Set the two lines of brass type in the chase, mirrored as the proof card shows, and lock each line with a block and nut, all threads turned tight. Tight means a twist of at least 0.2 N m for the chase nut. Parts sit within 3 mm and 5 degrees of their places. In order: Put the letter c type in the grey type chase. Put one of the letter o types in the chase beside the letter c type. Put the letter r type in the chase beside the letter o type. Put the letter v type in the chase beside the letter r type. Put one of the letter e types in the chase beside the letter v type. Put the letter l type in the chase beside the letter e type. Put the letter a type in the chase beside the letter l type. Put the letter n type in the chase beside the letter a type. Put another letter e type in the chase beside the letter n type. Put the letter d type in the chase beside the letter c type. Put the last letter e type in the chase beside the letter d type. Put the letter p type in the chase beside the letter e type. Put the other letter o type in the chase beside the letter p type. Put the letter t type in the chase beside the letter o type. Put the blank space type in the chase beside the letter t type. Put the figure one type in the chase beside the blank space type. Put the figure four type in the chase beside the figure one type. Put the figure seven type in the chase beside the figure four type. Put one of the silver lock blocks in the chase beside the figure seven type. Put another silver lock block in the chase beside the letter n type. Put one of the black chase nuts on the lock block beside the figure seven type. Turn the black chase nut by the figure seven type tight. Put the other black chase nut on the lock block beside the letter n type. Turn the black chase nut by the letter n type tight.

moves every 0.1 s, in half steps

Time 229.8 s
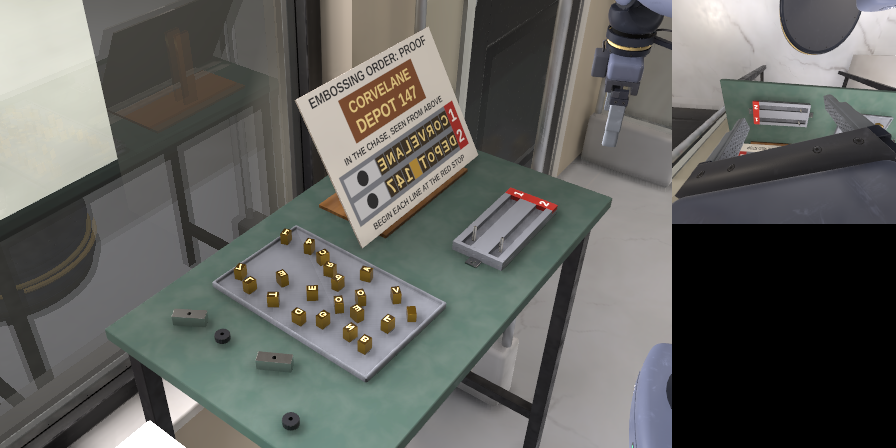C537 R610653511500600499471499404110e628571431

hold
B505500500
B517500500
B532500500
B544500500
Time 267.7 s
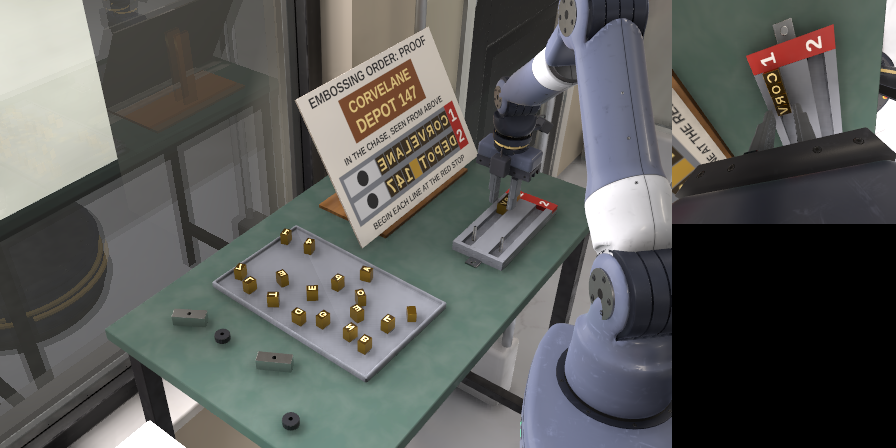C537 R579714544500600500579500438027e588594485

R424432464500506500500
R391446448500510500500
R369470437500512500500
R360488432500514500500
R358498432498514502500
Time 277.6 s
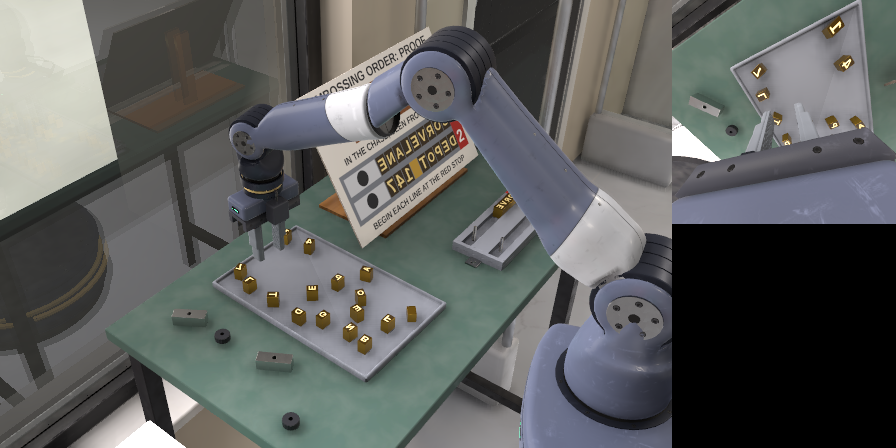C537 R468703492501600500571499570032e535602457

R441546475500478502500
R473542488500488502500
R492528498
R500514500
hold
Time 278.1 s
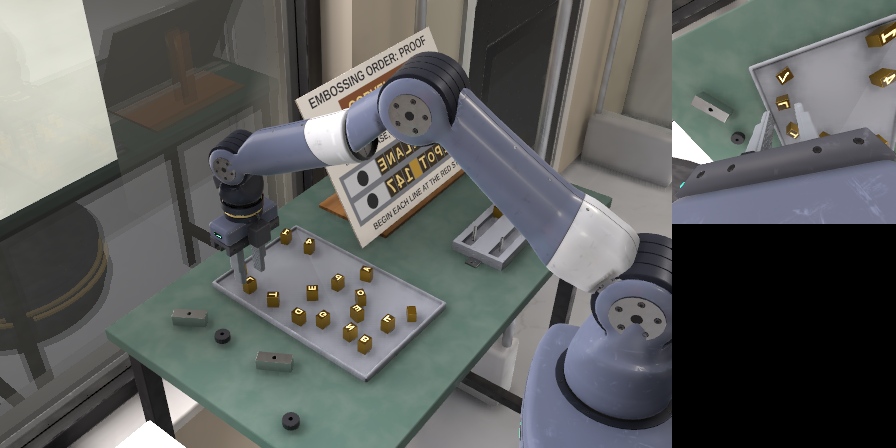C537 R462711489500600500566500576032e529610457

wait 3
R502498500
hold
R504498500
hold
hold
R502498500
hold
R502500500
R500508500500498500500
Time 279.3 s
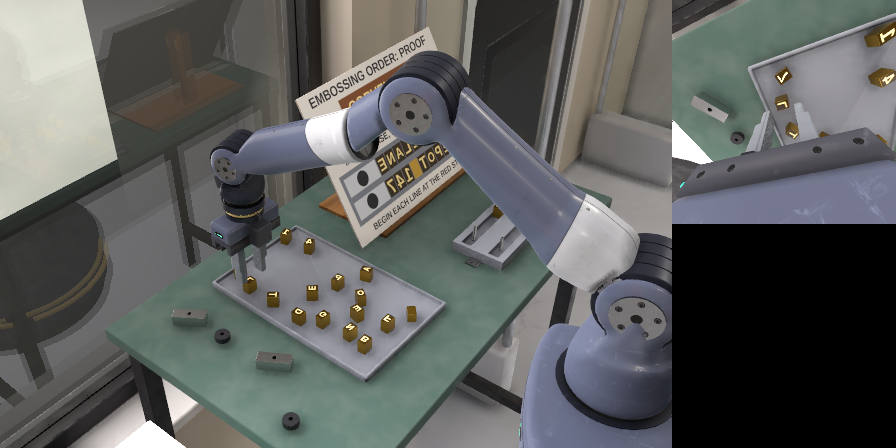C537 R463711489500600500566500575032e529610457

R500516498
R500522498
R500526500
R502520500
R502510500500500502484
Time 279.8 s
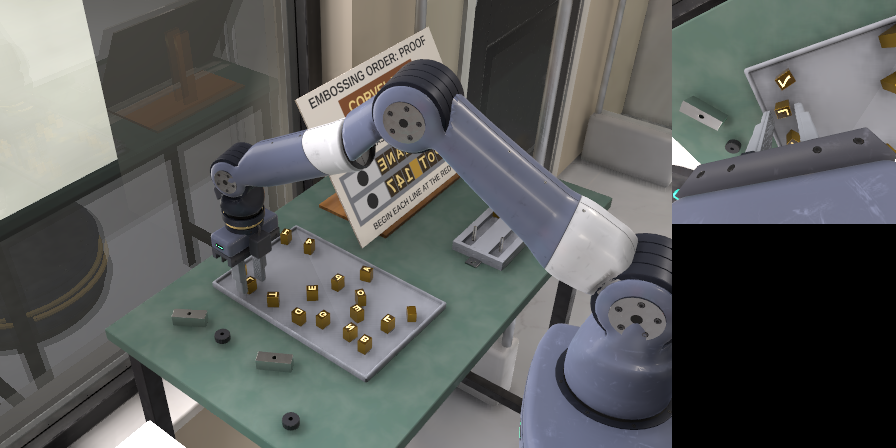C537 R462717489500600500565500576032e527613458

hold
hold
hold
R502496500
R502480500
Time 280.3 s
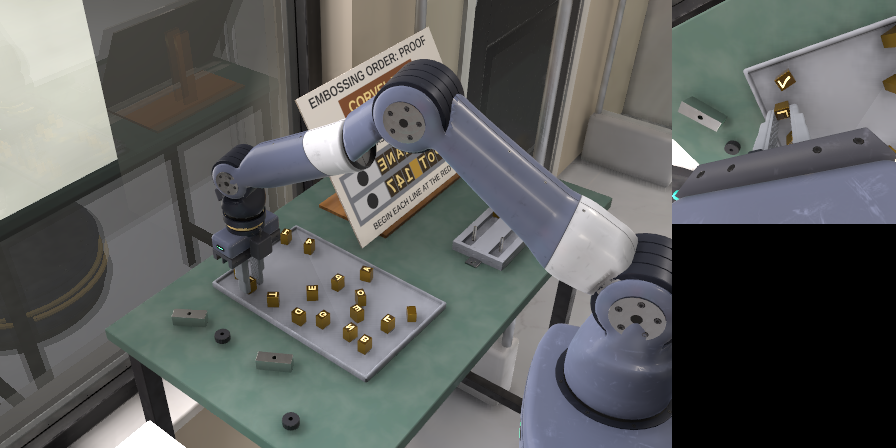C537 R462718489500600500565500576020e527613458

R506460500500500500495
R524436507500508500500
R547422519500518500500
R586428537500532500500
R619446551500546498500
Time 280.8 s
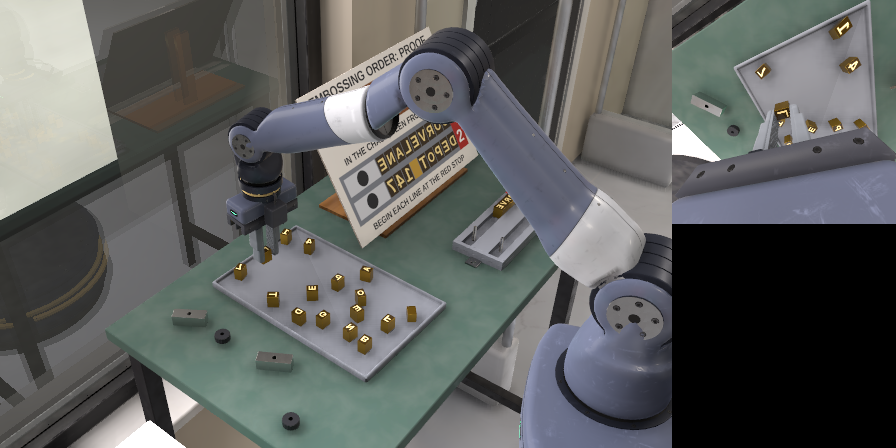C537 R470703492499600500572501569019e537600457

R639470558500552498500
R641490558500554500500
R641498558500556500500
R645500560500556498500
R645500560500556498500
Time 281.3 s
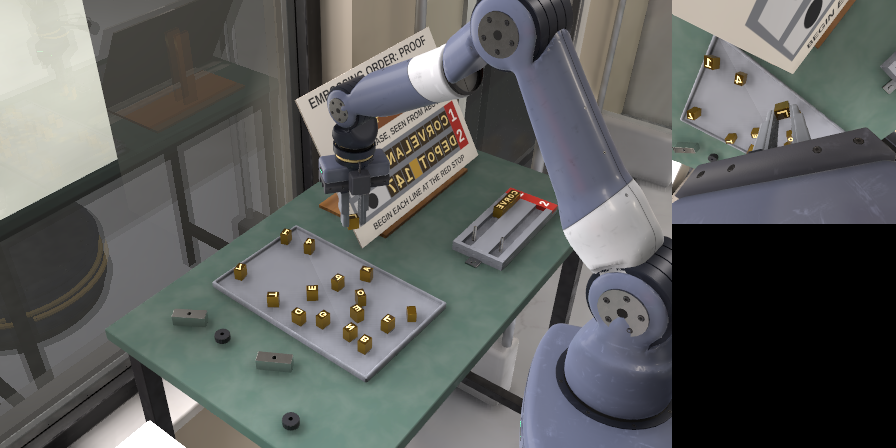C537 R511698510499600500598501521019e558587462

R643500560500556498500
R643498558500554500500
R645500558500554500500
R641500558500554498500
R637502558500554498500
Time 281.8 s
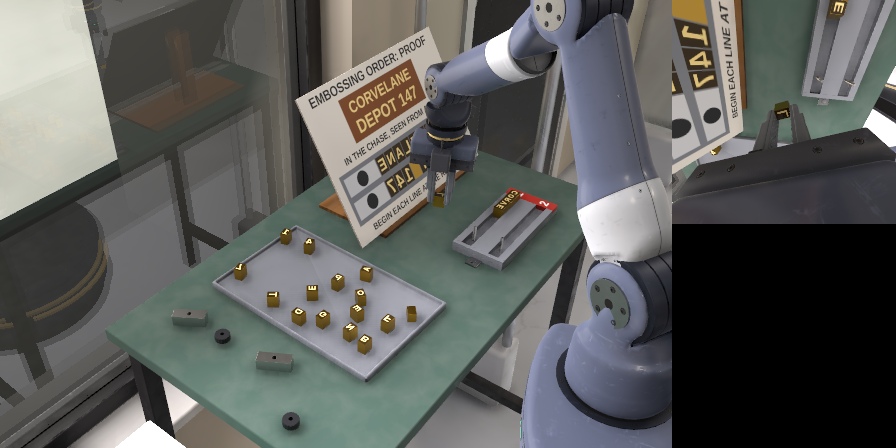C537 R549698526499600500595501469019e577584468

R625510553500548498500
R606524546500540498500
R574548532502528498500
R545562519502518498500
R518552509
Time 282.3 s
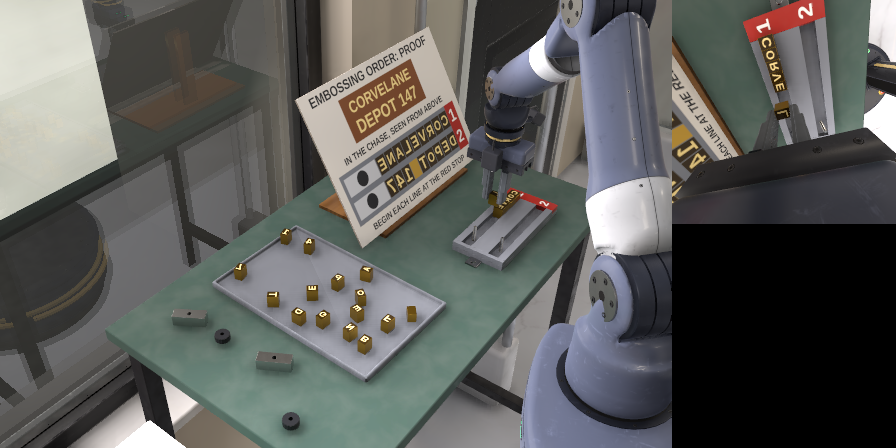C537 R574707537500600500579500439019e586588478

R504534502
R500514500
hold
hold
hold
R500500498
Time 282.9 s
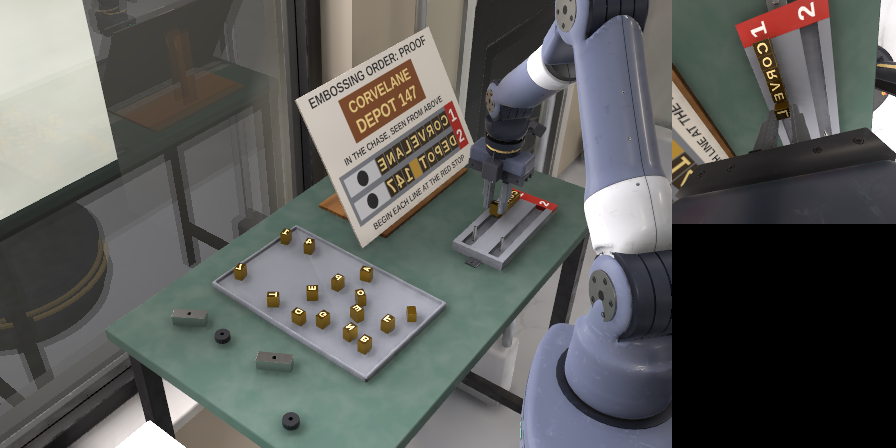C537 R575712537500600500579500439019e586591481

R500502498
R502506500
R502508502
R502510502
R502510500
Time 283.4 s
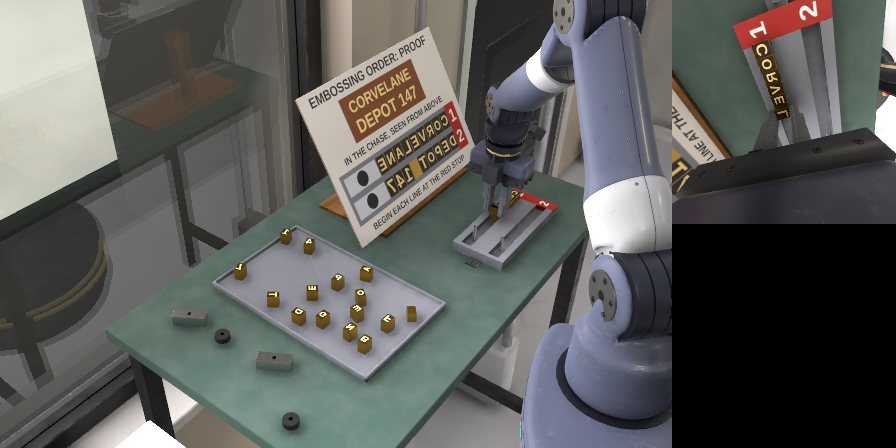C537 R575714538500600500579500439019e586592482

R502510500
R502508500
R502506502
R502504502500500500510
R502502502500500500508
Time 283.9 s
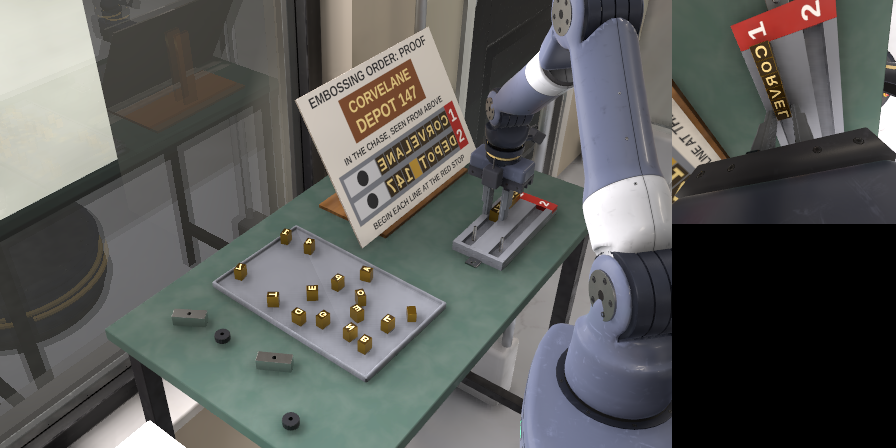C537 R575716538500600500579500439028e586593484

hold
R500498498
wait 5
R498500498
hold
hold
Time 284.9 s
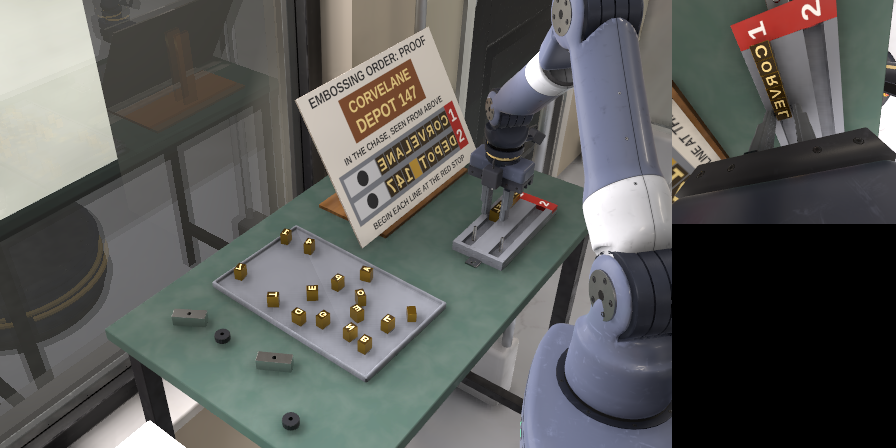C537 R575716538500600500579500439027e586593484

hold
R500486498
R494472494500500500505
R471464478500496500500
R442466461500492500500
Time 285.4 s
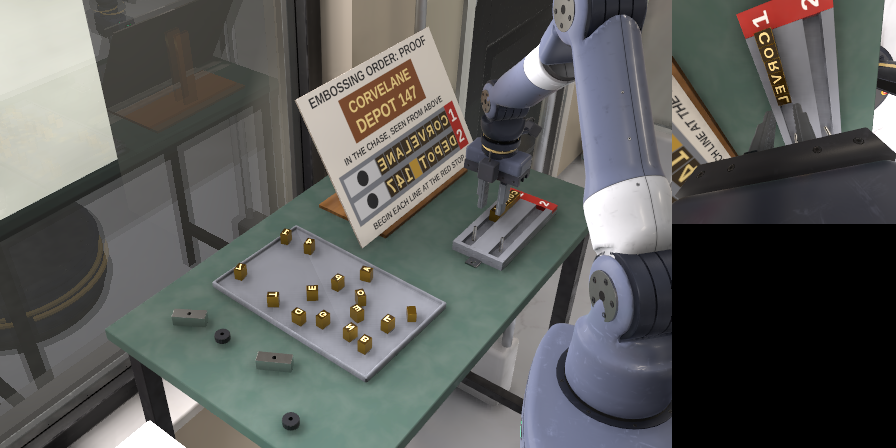C537 R573711536500600500580500440027e585590480

R407478439500488500500
R380492421500486500500
R371500415500484500500
R369500413500484502500
R371500413500484502500
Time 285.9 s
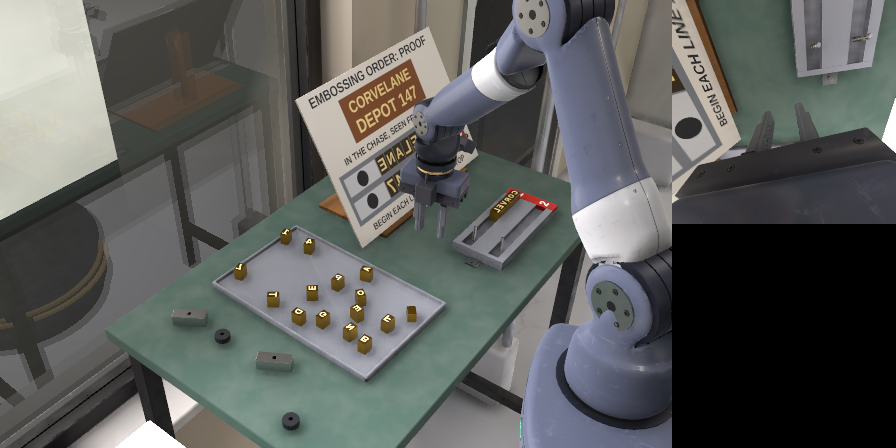C537 R538709513500600501588500452032e570586468

R373500415498484502500
R386500424498484502500
R405500437500488502500
R438504458500492500500
R465508478
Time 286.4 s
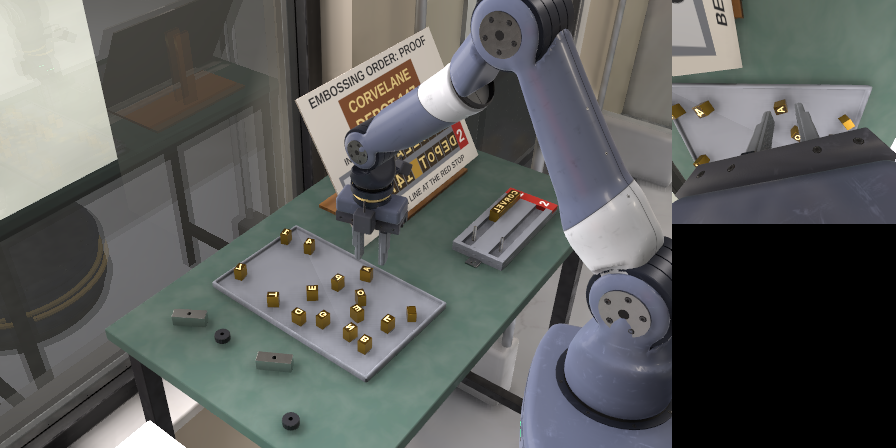C537 R514710497501600501593499462032e556587459

R484508491498498502500
R498508498
R502506500
hold
hold
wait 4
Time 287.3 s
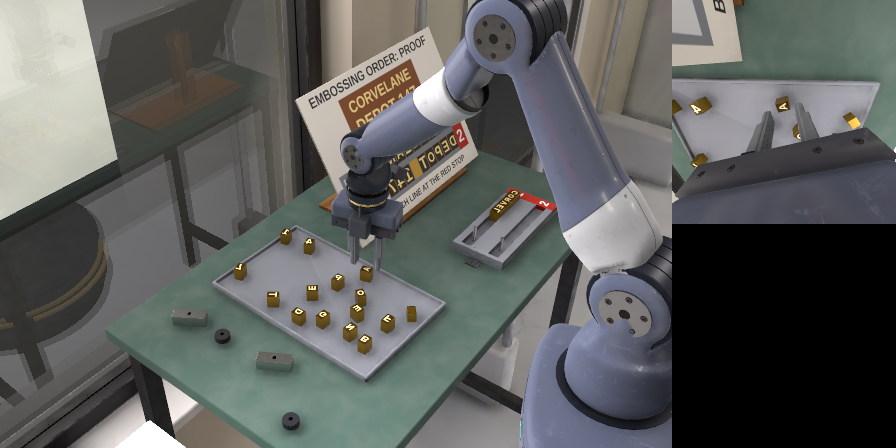C537 R512711496500600500593500463032e554588460

hold
R502498500
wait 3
R500508498
R498518496
R498524498
R500524498
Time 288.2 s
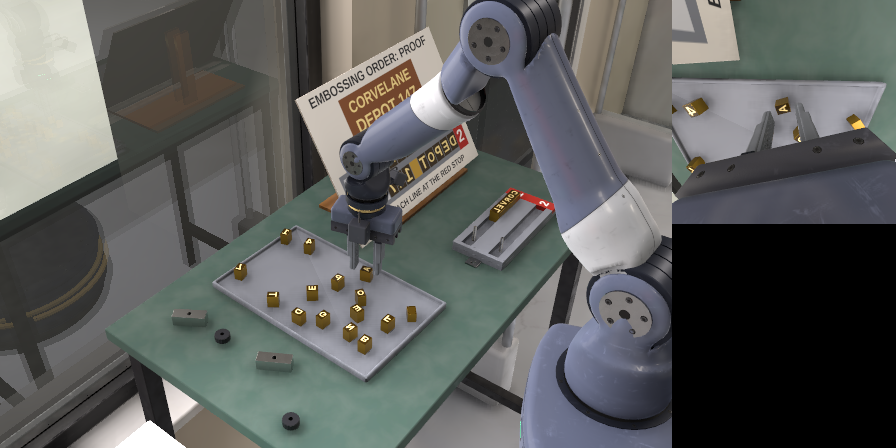C537 R512714496500600500593500463032e553590461

R500518500
R500510500502502500484
hold
R502500498500500500500
hold
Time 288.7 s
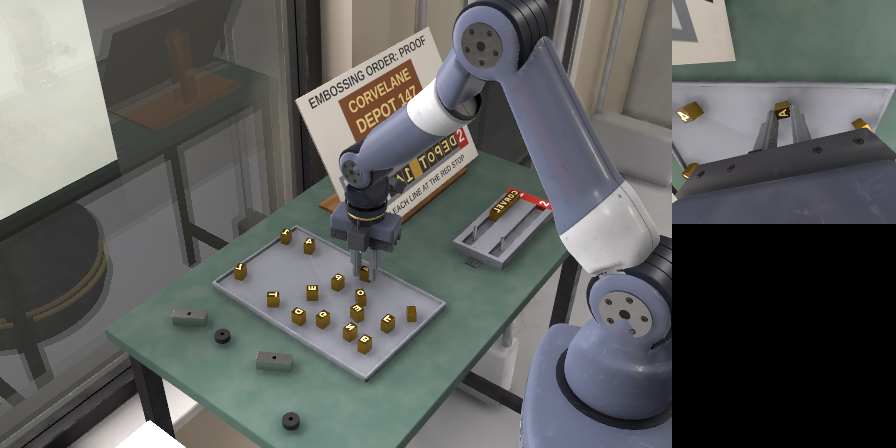C537 R512717496500600500593500462020e551591462

R502496500
R502484500
R504466500500500500495
R518450509500502500500
R539444522500504500500
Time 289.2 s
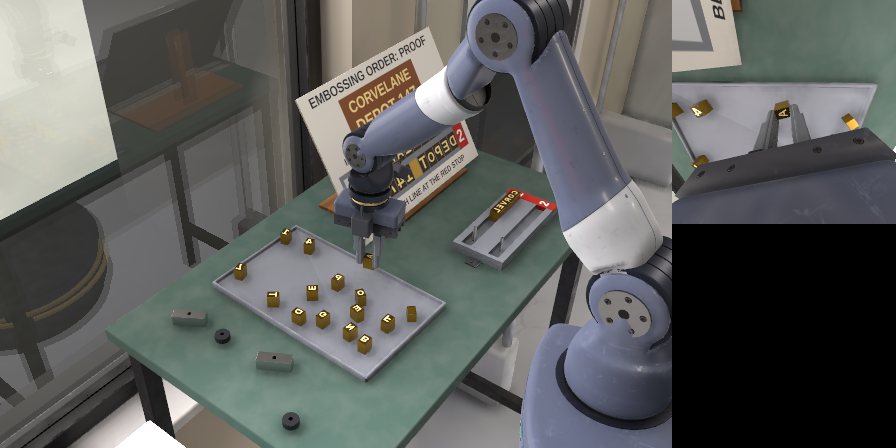C537 R513711497500600500592500462019e555588460

R576460546500510500500
R608482568500514500500
R628496581500516500500
R637500586500518500500
R639500586500518498500
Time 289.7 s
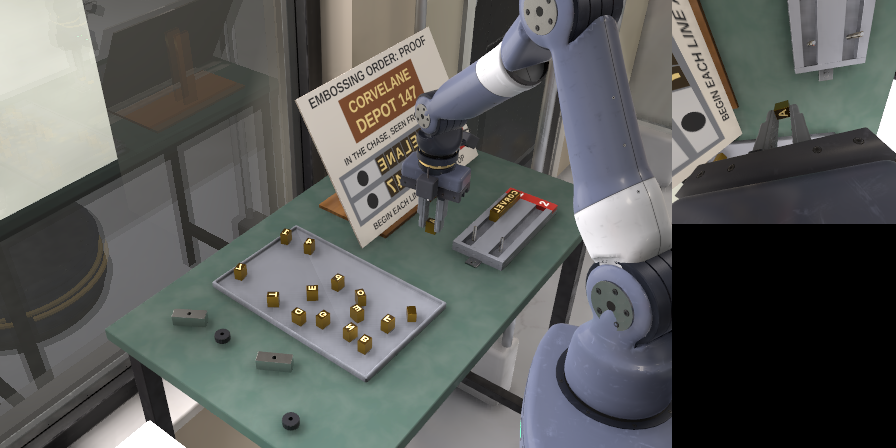C537 R546706517499600499586500448019e571584466

R636500582502518498500
R618500573502516498500
R599502562500512498500
R566516542500508498500
R535530522
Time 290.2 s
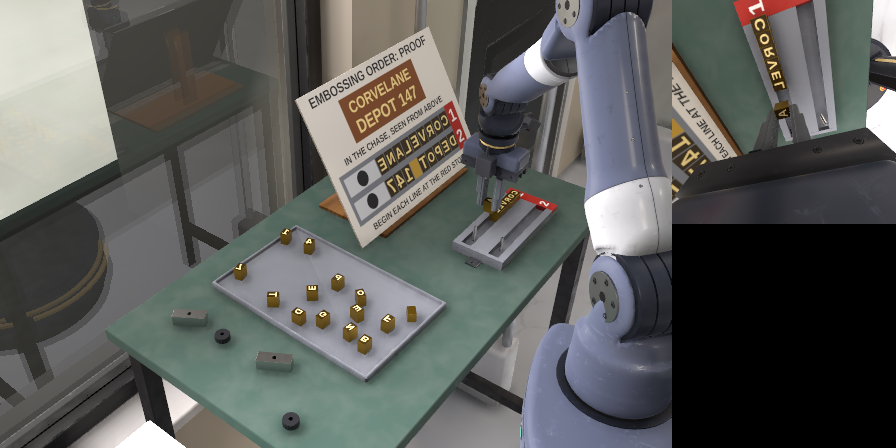C537 R571708534500600499579500439019e584587476

R514528509502502498500
R504522502
R500512498
R500504498
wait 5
R500500498
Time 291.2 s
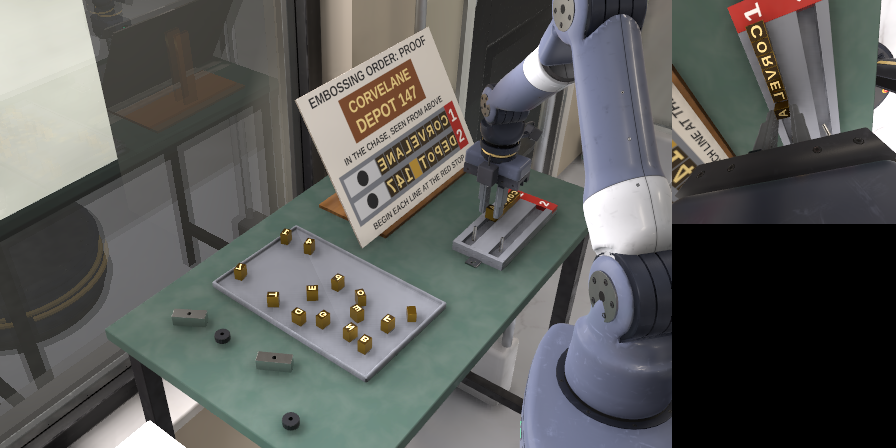C537 R572712534500600500579500438019e584590479

R502504500
R502508500
R502510502
R502510500
R502510500
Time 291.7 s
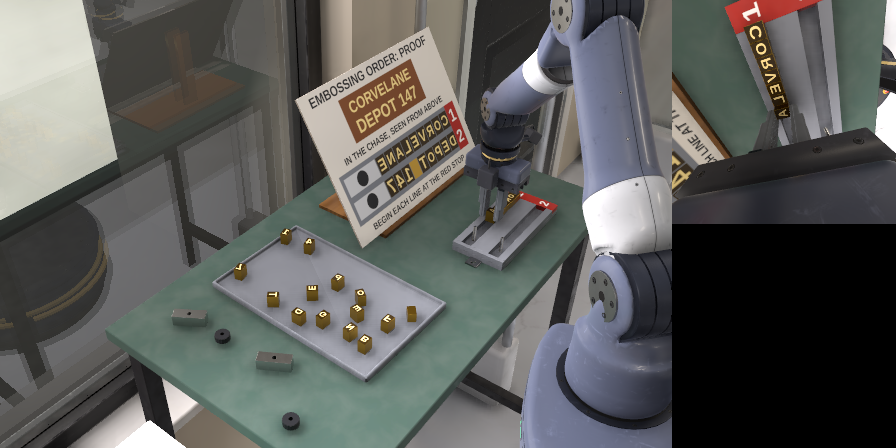C537 R573715535500600500579500438019e584591481

R502508500
R502506502
R502504502500500500510
R502500500500500500508
hold
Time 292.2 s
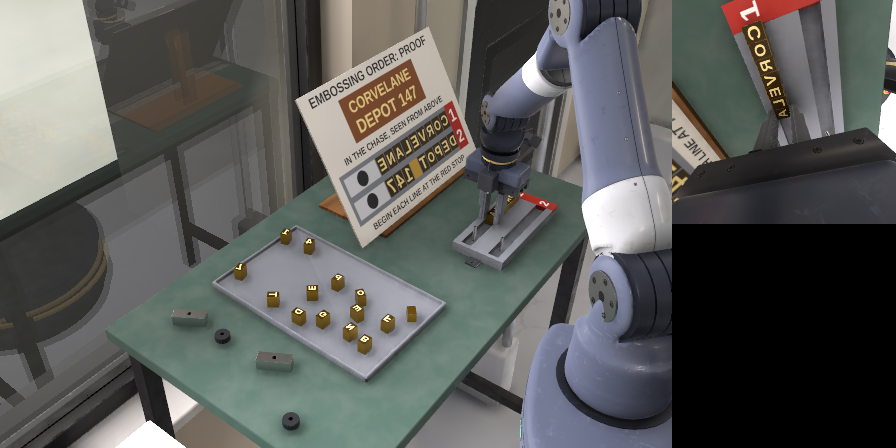C537 R573716535500600500579500438019e584592482

hold
hold
hold
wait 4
R498500498
hold
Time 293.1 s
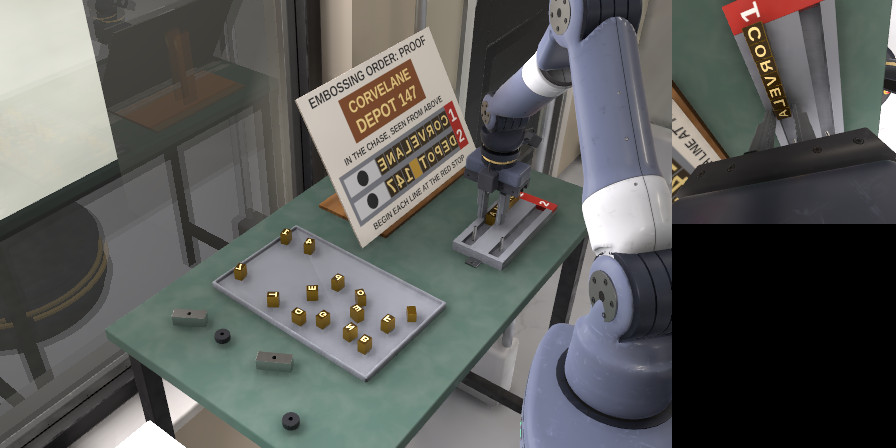C537 R573716535500600500579500438027e584592482

hold
hold
R500486498
R496472494500496500505
R476464471500484500500
R449466443500470500500
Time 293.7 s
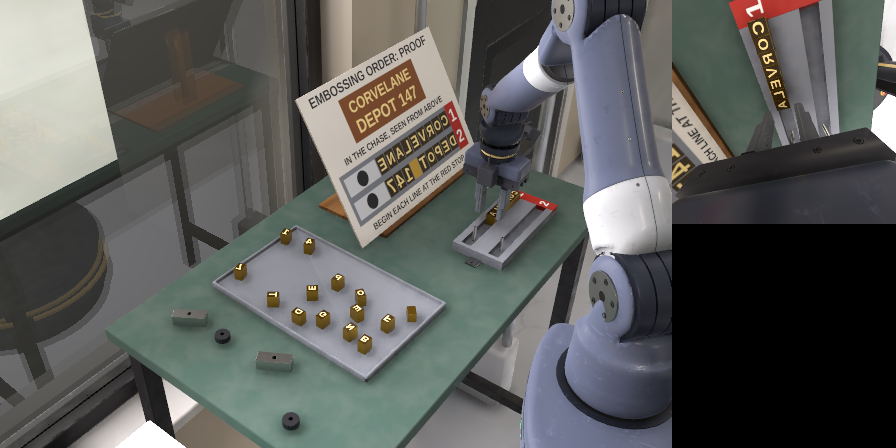C537 R571711532500600500582500443032e584589478

R417480411500452500500
R396494386500438500500
R387500373500430500500
R385500371500428502500
R385500373498430502500
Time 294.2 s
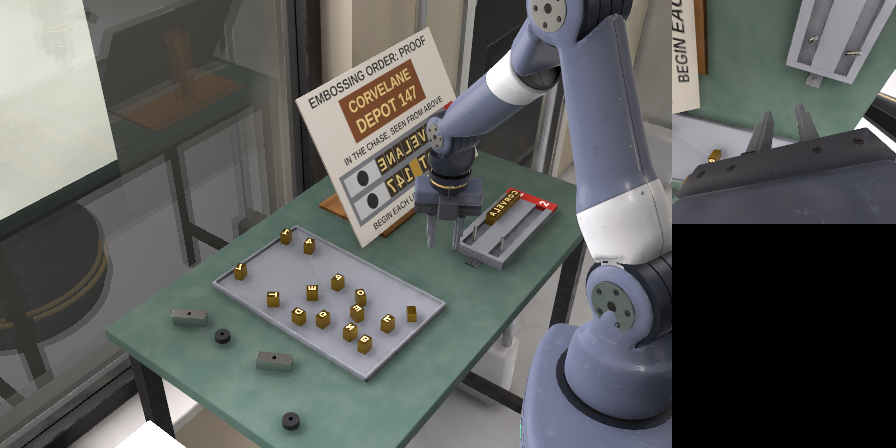C537 R547709506501600501599500490032e571581461

R385498373498432500500
R383500371498430500500
R387500375498432502500
R402500392498440502500
R417500407498450502500
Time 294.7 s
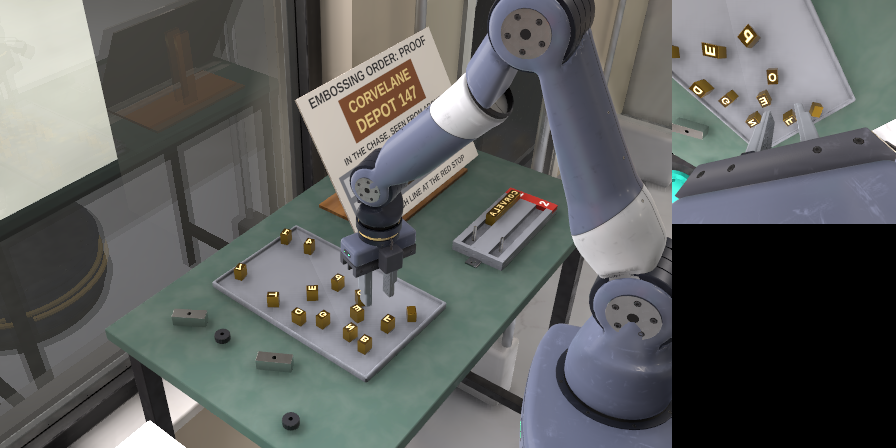C537 R514709469501600500583499556032e557581445

R443504439498466502500
R470508466498480502500
R487510487
R496510496
hold
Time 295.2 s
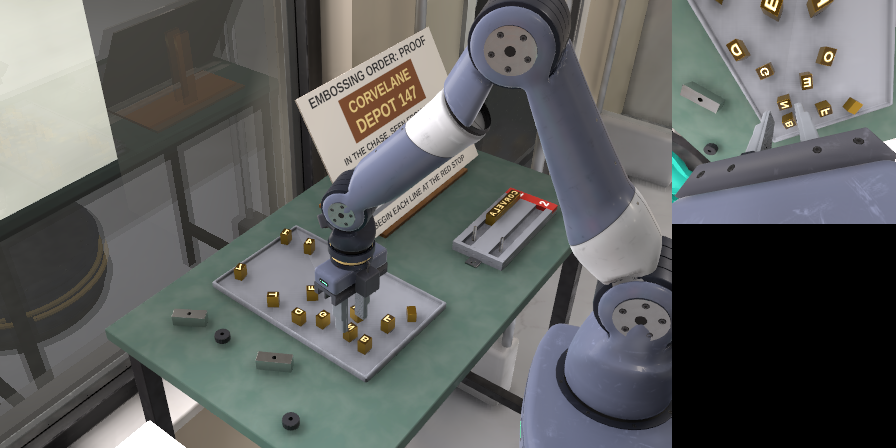C537 R506711460500600500572500570032e551583441

hold
hold
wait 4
R502500502
hold
hold
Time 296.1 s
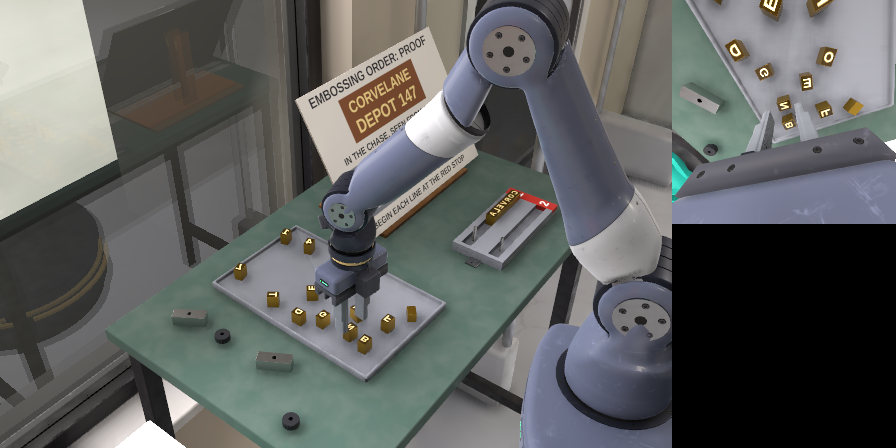C537 R506711460500600499572500570032e551583442

hold
R502506502502498500500
R504516502
R504524500500498500500
R502526500
R500520500
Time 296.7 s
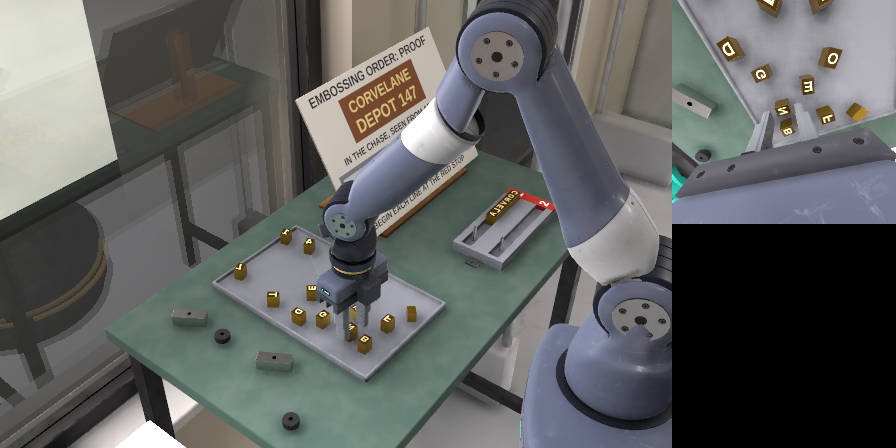C537 R506716460500600500571500571032e548586443

R500510500500500500484
R502504500
hold
hold
R502496500
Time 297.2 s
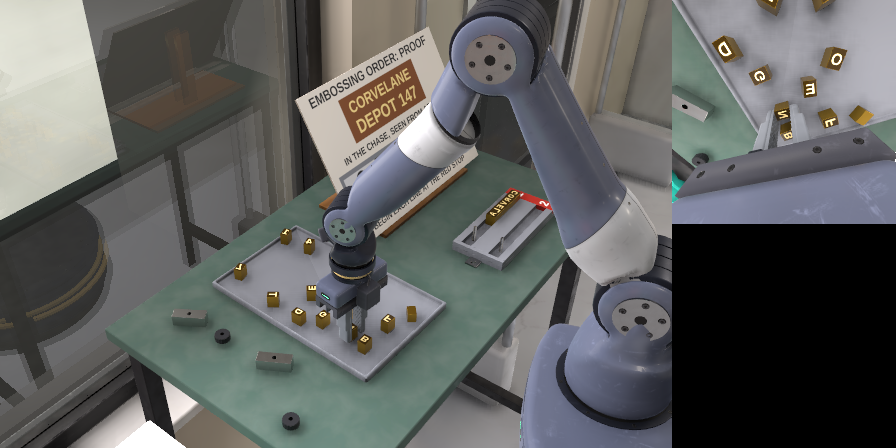C537 R506718460500600500571500571019e547587443

R502482500500500500495
R504466504500502500500
R515450515500508500500
R532442534500520502500
R564460570500542500500
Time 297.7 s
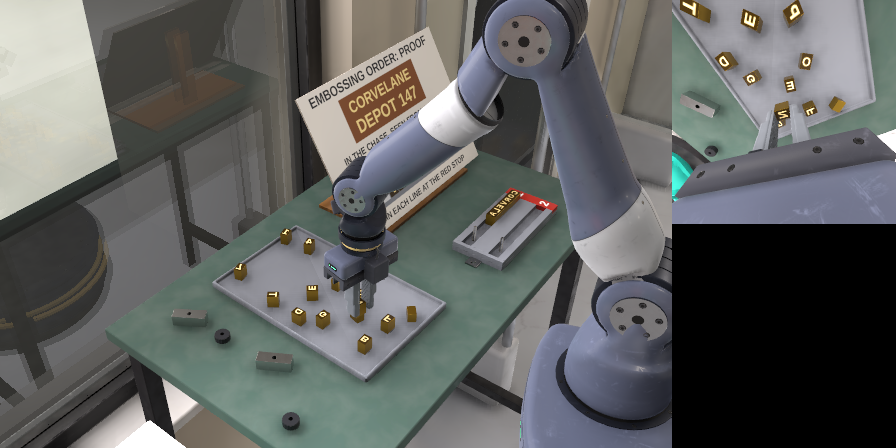C537 R511706466499600500578500562019e556581442

R594484603500560500500
R611496622500570500500
R617498627500574498500
R617500627500574498500
R617500627502574498500
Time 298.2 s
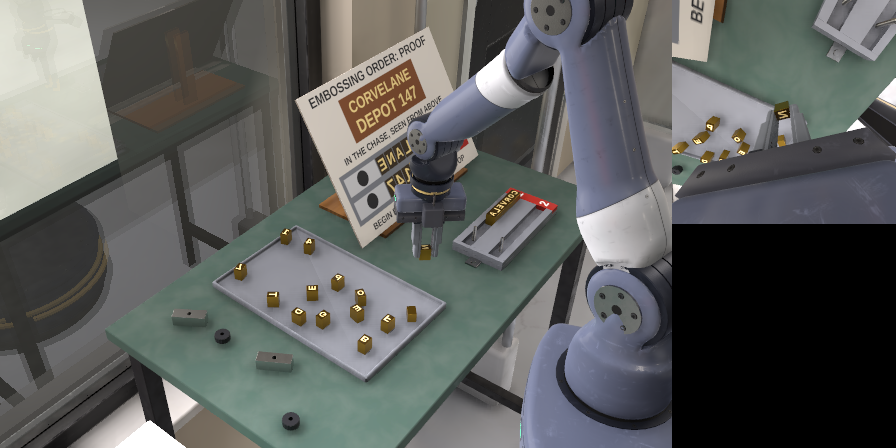C537 R541706499499600499600501499019e570579456

R619500627502574498500
R617500625502572498500
R604500610500564498500
R585504591500554498500
R557516563502538498500
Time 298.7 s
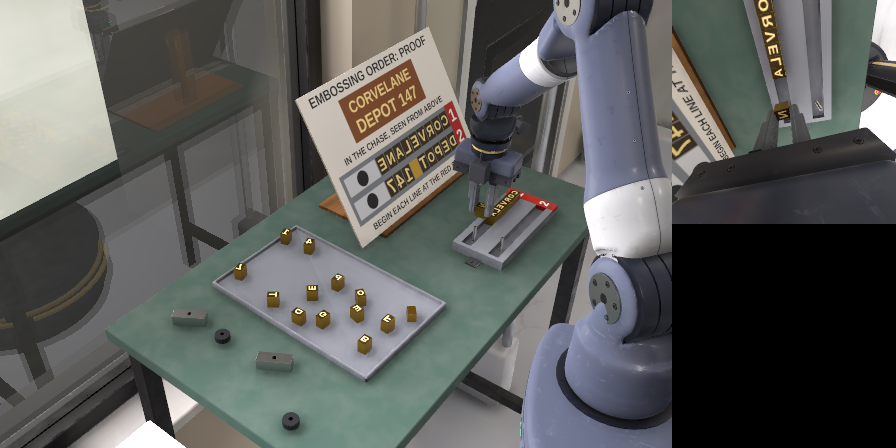C537 R567706528499600499582500443019e583585472

R532528534502520498500
R513530515502508498500
R504522504
R500512498500500500500
hold
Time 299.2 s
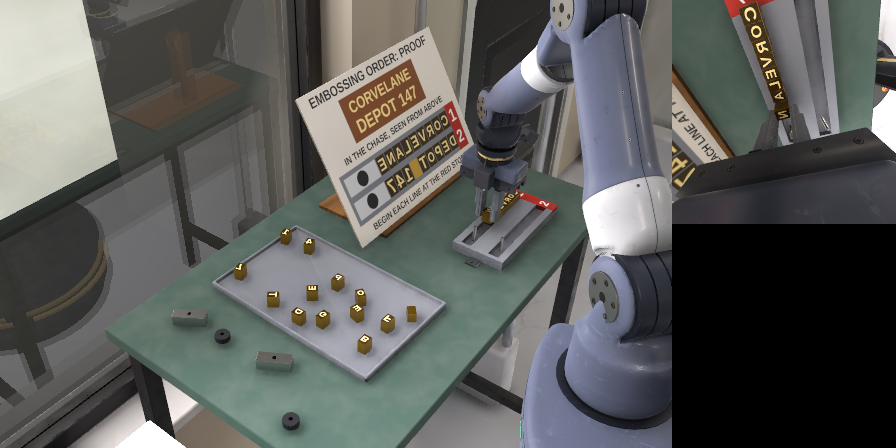C537 R570712531500600500579500439019e583589478

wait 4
R498498498
hold
hold
hold
R500502500
R502506500
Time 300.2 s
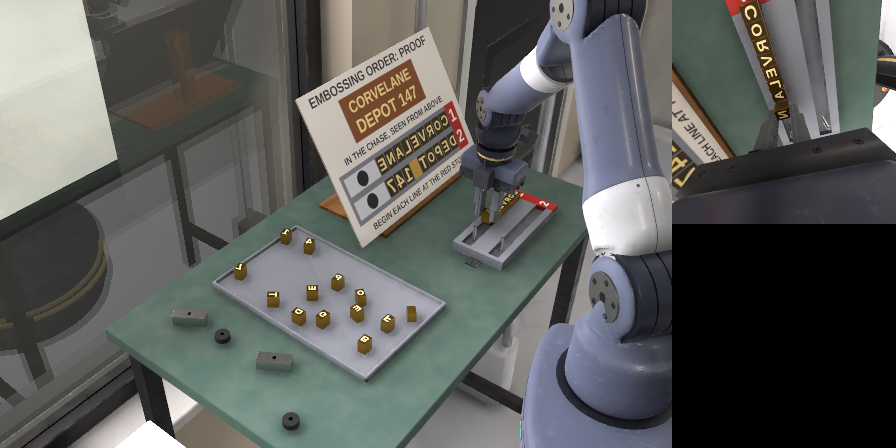C537 R570712531500600500579500439019e583589478

R504510502
R504510500
R502510500
R500510500
R500508500
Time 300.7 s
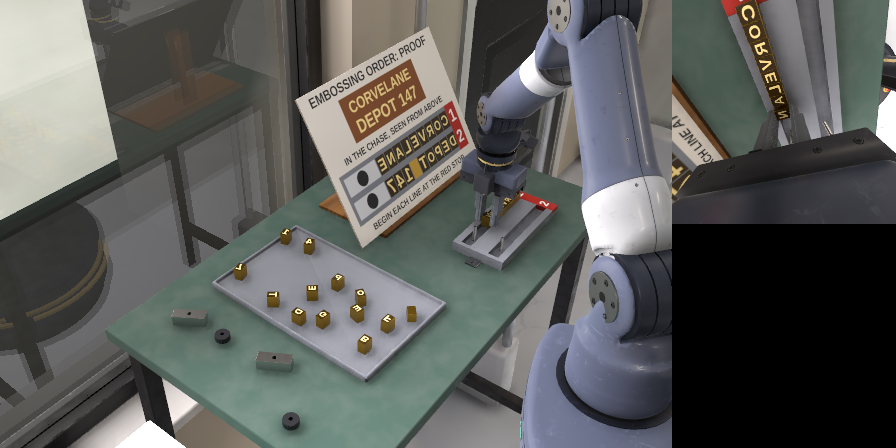C537 R570715532500600500579500439019e583591480

R502506502
R502504502500500500510
R502502500500500500508
hold
hold
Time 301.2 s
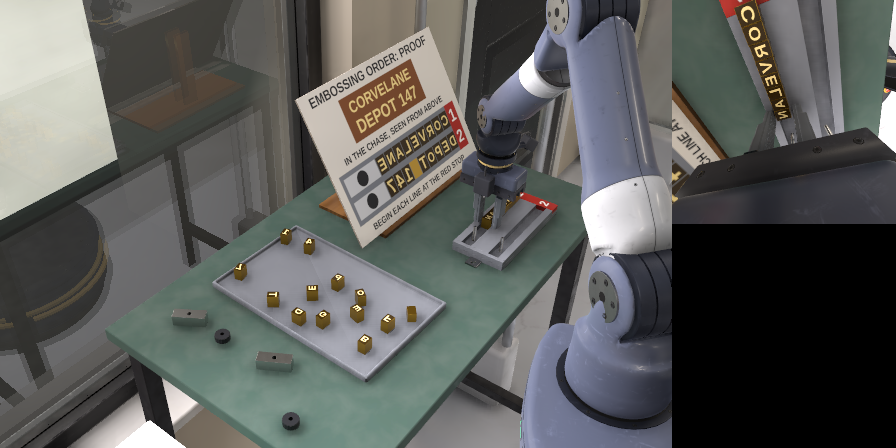C537 R571716532500600500579500439027e583591481

hold
hold
R500486498
R494472494500502500505
R475464477500504500500
R453464453500504500500
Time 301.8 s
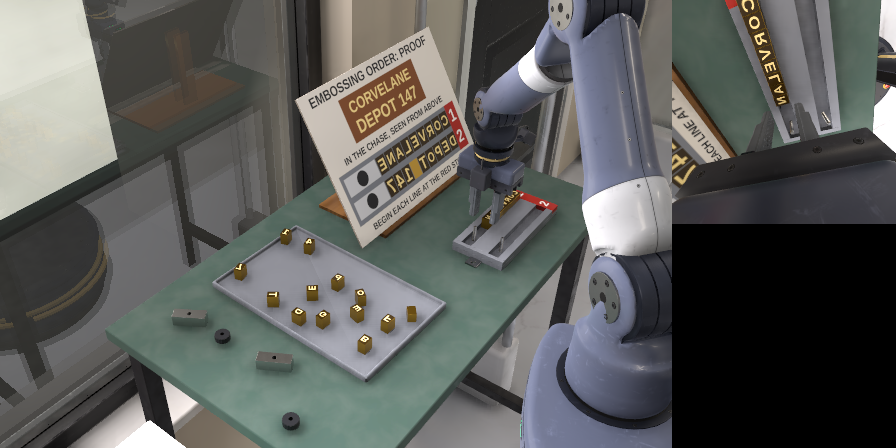C537 R567711529500600500578500437032e583588477

R424476428500508500500
R403494408500512500500
R393500400500512500500
R394500398500512502500
R392500396498512502500
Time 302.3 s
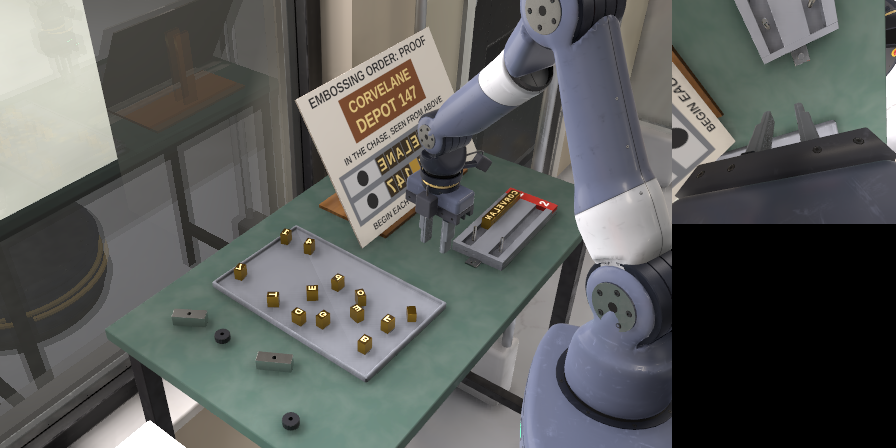C537 R540709503500600501571500429032e571582463

R392500398498512502500
R392498398498512502500
R393498400500512502500
R405500411500512502500
R420500425498510502500
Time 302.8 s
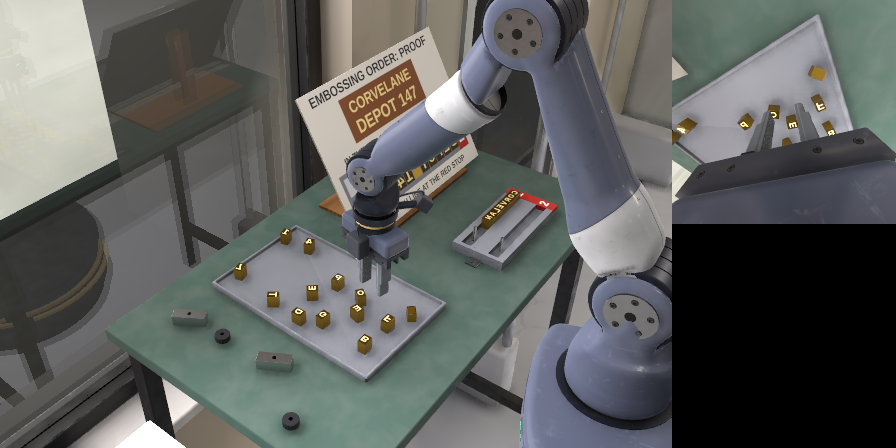C537 R513709477500600501562500422032e557582450

R447504449
R470508472498502502500
R487510487
R496510498
R500506500500500500500
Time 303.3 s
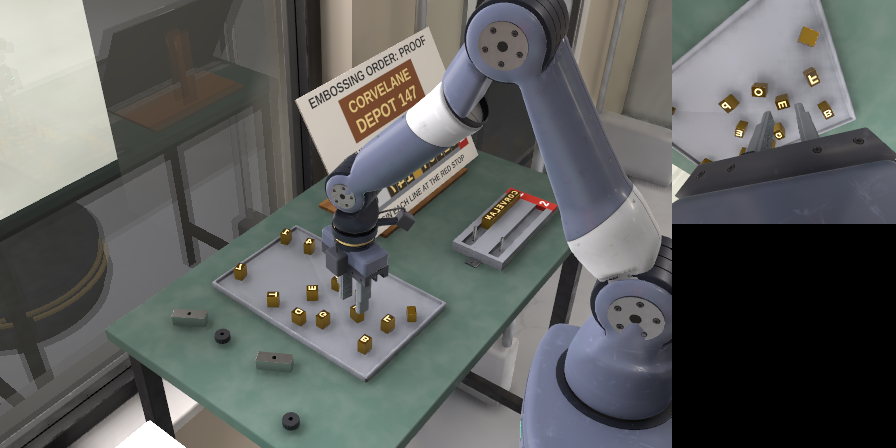C537 R507711471500600500561500421032e552584447

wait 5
R502500500
R504500502
hold
hold
hold
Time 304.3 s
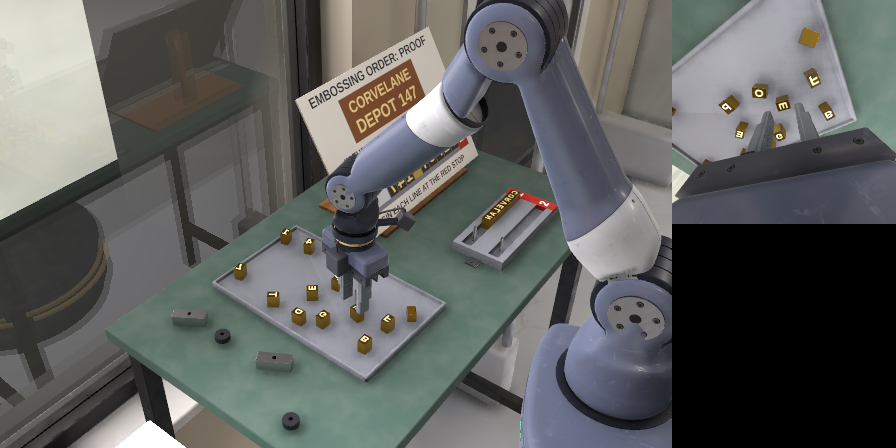C537 R507711471500600500561500421032e552585447

R502506500
R504516502
R504522502
R504524500
R502518500
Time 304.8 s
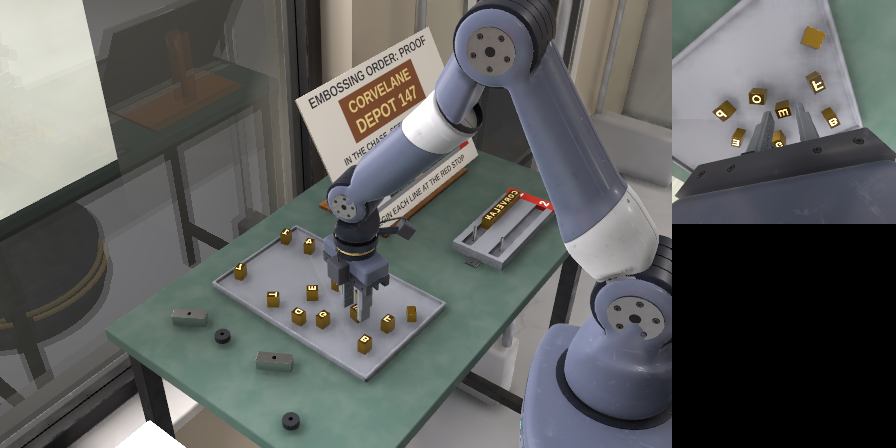C537 R507716471500600500561500421032e549587449

R502510500500500500484
hold
hold
hold
R500496500
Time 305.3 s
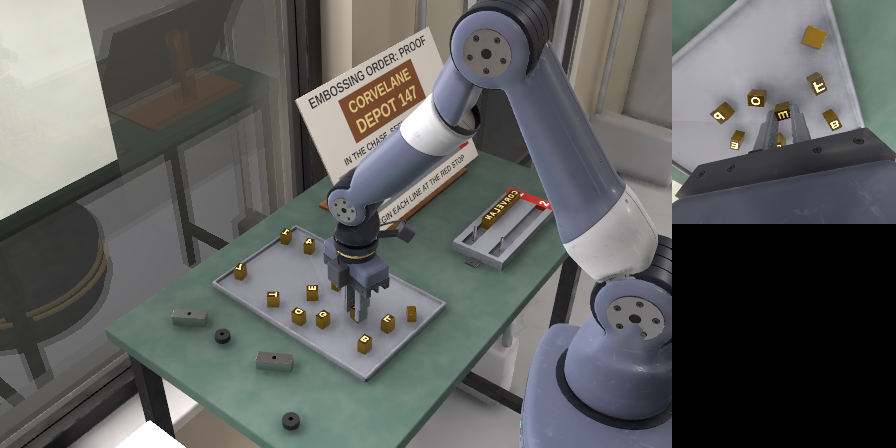C537 R507717472500600500561500421020e548588449

R500484500
R504468502500500500495
R515450511500498500500
R531442526500496500500
R561460556500494500500
